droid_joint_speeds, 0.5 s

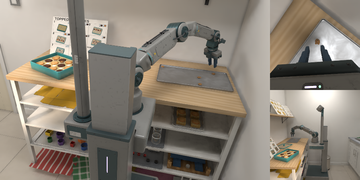R joints 28 65 -18 43 14 54 7, 698 -449 80, 24 -25 -94, -72 -69 0, 34. Torso joints 532. Base. Camera -745 -189 630, 85 16 -50, 22 -97 6

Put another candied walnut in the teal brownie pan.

[0.04, 0.23, -0.04, -0.26, 0.00, 0.03, 0.16, 0.69, 0.000, 0.000, 0.000, 0.000]
